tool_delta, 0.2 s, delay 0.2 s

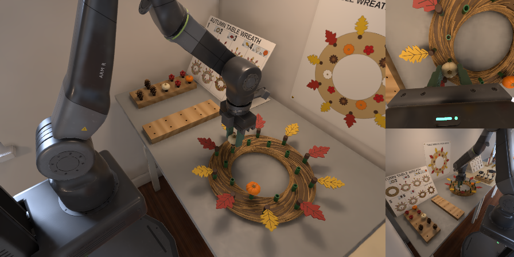R 114 526 522, 0 100 0, 51 1 -86, 35. Base. Camera 618, -2 67 74, 100 3 0

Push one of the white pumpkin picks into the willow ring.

R500500509500500500490 B500500500
